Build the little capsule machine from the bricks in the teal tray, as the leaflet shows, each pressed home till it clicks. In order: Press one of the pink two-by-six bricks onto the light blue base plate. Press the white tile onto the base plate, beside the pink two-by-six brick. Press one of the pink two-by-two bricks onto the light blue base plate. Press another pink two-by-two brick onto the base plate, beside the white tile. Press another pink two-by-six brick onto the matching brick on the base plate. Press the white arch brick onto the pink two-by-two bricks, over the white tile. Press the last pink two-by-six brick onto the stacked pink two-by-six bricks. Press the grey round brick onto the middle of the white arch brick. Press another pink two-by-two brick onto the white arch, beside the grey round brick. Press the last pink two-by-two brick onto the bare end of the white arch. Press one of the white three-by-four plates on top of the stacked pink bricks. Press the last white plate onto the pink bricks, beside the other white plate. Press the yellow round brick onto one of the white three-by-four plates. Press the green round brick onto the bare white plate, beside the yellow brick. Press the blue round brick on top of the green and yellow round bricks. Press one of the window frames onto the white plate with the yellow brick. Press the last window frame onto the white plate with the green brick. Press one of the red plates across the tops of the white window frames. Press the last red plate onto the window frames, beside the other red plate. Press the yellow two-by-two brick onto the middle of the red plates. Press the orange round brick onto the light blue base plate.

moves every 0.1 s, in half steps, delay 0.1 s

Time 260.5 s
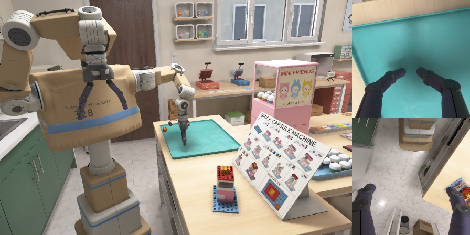C519 R440553429500600500579500561126t500426646i500574647e385490437 L500646567499600500488500599018t500517646i500482647e483548612

L428480603499494509500e373432529
L432476604500494507500e411402502
L439476599500494507500e450392485
L456478577e484412477
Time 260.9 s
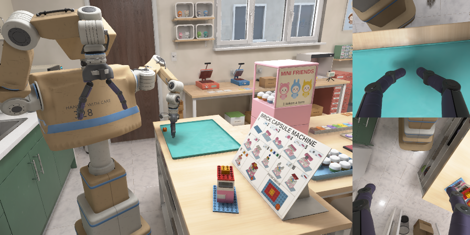C519 R439553429500600500579500561126t500426646i500574647e385490437 L485642589493600499483500599018t500517646i500482647e462529614

L473484549499498502500e504444481
L485492526e505472489
hold
hold
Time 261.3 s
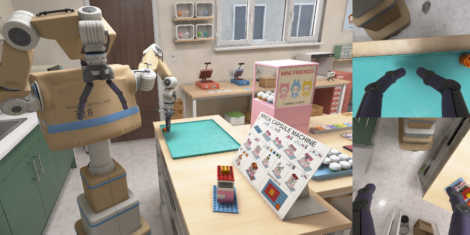C519 R440553429500600500579500561126t500426646i500574647e385490437 L480640598491600498482500598018t500518646i500482647e463521611

hold
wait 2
L497498498
hold
hold
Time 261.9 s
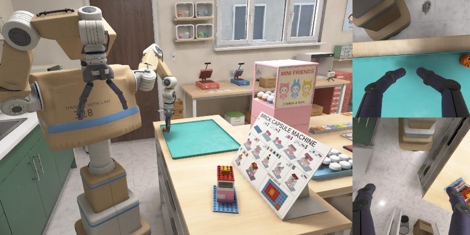C519 R439553429500600500579500561126t500426646i500574647e385490437 L480640598491600498482500598018t500518646i500482647e463521611

L498498499
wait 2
B496502500
B487506500
B476511500
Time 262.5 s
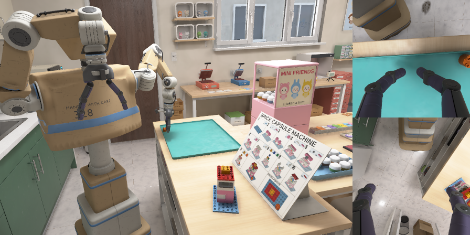C519 R439553431500600500580500561126t500426646i500574647e384490439 L479640600491600498482500598018t500517646i500482647e462521614

L495498507500500500500 B466516501
B459519501
B455521501
B456521501
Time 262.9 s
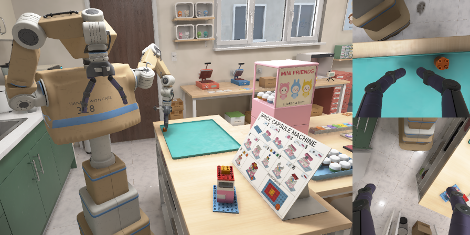C519 R436553448500600500579500561126t500426646i500574647e381490452 L476640617491600498482500598018t500518646i500482647e459521627

B462518500
B471513500
L499496494 B482508500
hold
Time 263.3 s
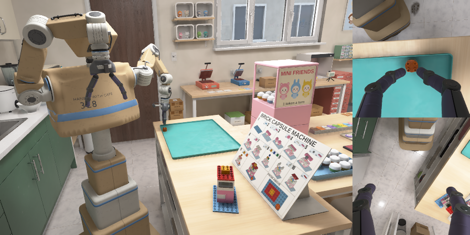C519 R432553465500600499579500561126t500426646i500574647e377490471 L471640634491600498482500598018t500518646i500482647e455521646

hold
hold
hold
hold
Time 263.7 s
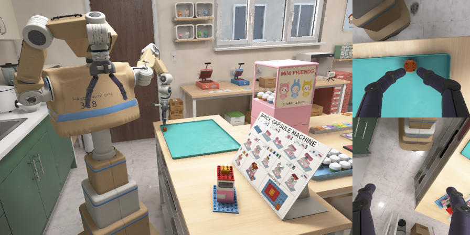C519 R432553464500600500579500561126t500426646i500574647e377490471 L472640633491600498482500598018t500518646i500482647e455521647

hold
hold
hold
L501512496e520508502
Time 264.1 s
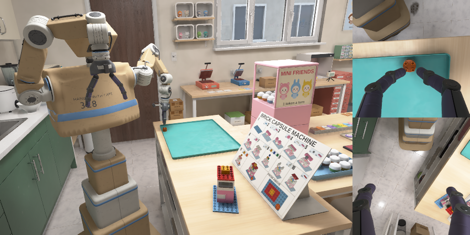C519 R432553465500600500579500561126t500426646i500574647e377490472 L472640633491600498482500598018t500518646i500482647e455521647

L503526492e538516502
L502528494e538518502
L501522498t500495500i500505500e529516501
L498516499e522510500
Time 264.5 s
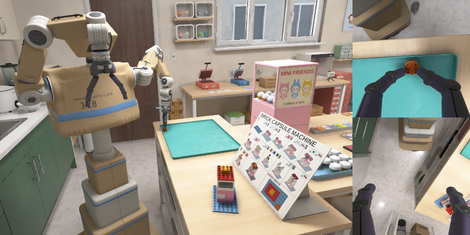C519 R432553465500600500579500561126t500426646i500574647e377490472 L473646632491600498482500598017t500517646i500483647e463525647

L497508498t500495500i500505500e518506498
Lt500495500i500505500e511502498
L497498501t500495500i500505500
Lt500499500i500501500
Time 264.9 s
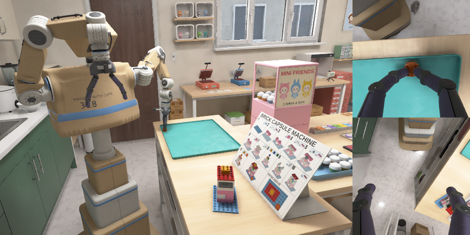C519 R432553464500600500579500561126t500426646i500574647e377490472 L473648632491600498482500598006t500511646i500488647e465525647

Lt500494497i500510496
Lt500489494i500518491
Lt500485492i500523488
L497496501
L498486499e510484492
L502476494t500487494i500520490e523470484
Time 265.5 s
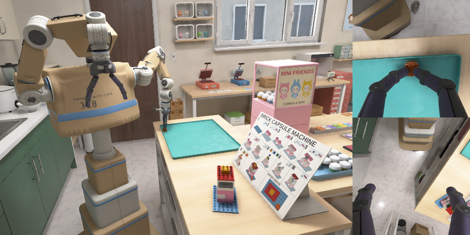C519 R432553464500600500579500561126t500426646i500574647e377490472 L473648632491600498482500598006t500511646i500488647e465525647

L515474471500506500500t500492496i500513494
L530480450500512500500t500493497i500511495
L536490437500518500500
L538498434498520499500
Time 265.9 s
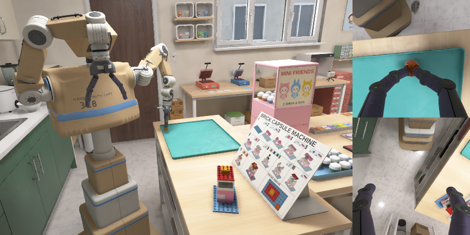C519 R432553464500600500579500561126t500426646i500574647e377490471 L477643626491600499486500599006t500511646i500488647e472521643

L541500431498522499500
L540500433500524500500
L541500431501526498500
L541502434501526498500
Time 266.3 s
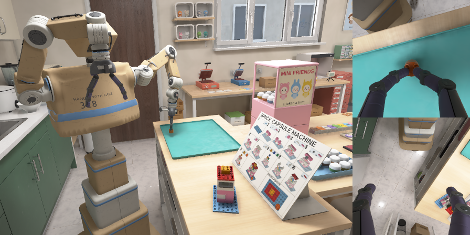C519 R432553464500600500579500561126t500426646i500574647e377490471 L486643611490600500503500600006t500511646i500488647e486525638

L541502434500526500500
L540500433500528500500
L538500431498530499500
L537498433498530499500
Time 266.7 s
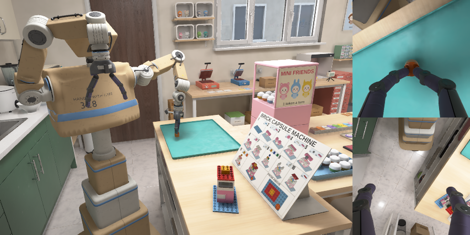C519 R432553464500600500579500561126t500426646i500574647e377490471 L497644595491600502526500597006t500511646i500488647e501537630

L536496430501530498500
L533494428501530498500t500492496i500513494
L531490427500532500500t500490496i500515493
L527488429500532500500t500488495i500517492
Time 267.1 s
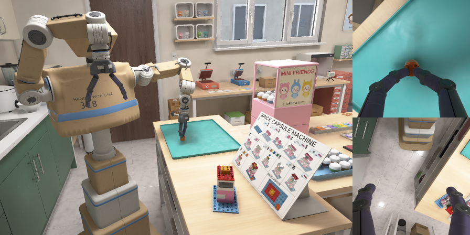C519 R432553464500600500579500561126t500426646i500574647e377490471 L505644579492600504548500588006t500511646i500488647e510548620

L526486428501532498500t500490496i500515493
L523484426501532498500t500488495i500517492e536532430
L519482428500530500500t500487494i500520490e535506422
L517478429499530497500t500489495i500517492e531484424
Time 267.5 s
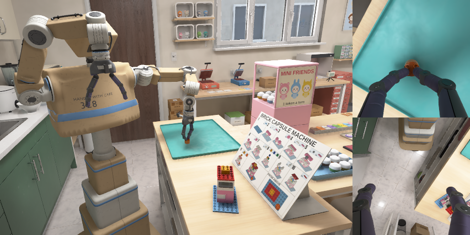C519 R432553464500600500579500561126t500426646i500574647e377490471 L511641565492600506566501576006t500511646i500488647e516555610

L516474428499532497500t500493497i500511495e525476425
L515470425501532498500e520474422
L509470428501532498500e514472420
L506468429498532499500e510470426
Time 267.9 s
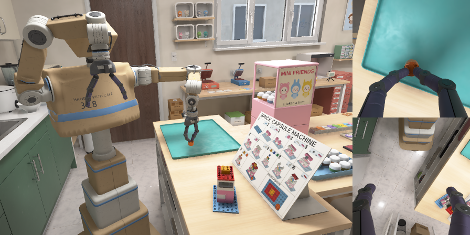C519 R432553464500600500579500561126t500426646i500574647e377490472 L515636547495600508583500555006t500511646i500488647e523549588

L503466426498530499500e502462423
L501464428500530500500e497458420
L501462428500530500500e492456424
L500462427498530499500e485450424
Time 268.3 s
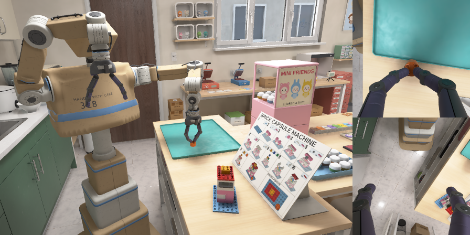C519 R432553464500600500579500561126t500426646i500574647e377490472 L517629531497600509594500534006t500511646i500488647e523540572

L500462427498528499500e479450425
L500462430500528500500e474454426
L500464430500526500500e470462428
L500464430498526499500e463460430
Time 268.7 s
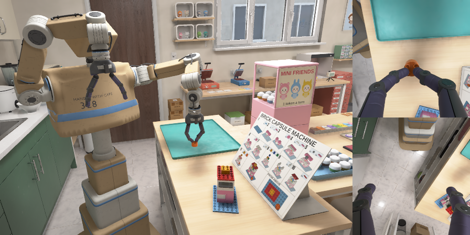C519 R432553464500600500579500561126t500426646i500574647e377490472 L518621515499600509599500513006t500511646i500488647e517530556

L500462430498526499500
L500462430498522499500
L499464431498520499500
L498466436498520499500
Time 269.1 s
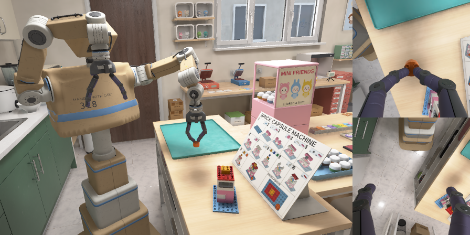C519 R432553464500600500579500561126t500426646i500574647e377490472 L519615501500600509600500497006t500511646i500488647e511525545

L498472450498514499500
L498480467500508500500
L499490484500504500500
L495496497499502497500
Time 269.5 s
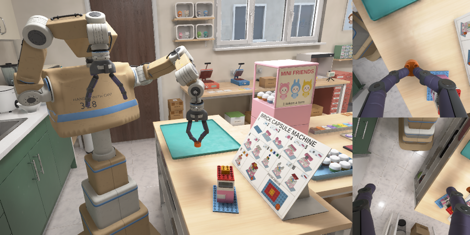C519 R432553464500600500579500561126t500426646i500574647e377490472 L519609490501600509599501486006t500511646i500488647e503524534

L496498502
hold
hold
B503499500
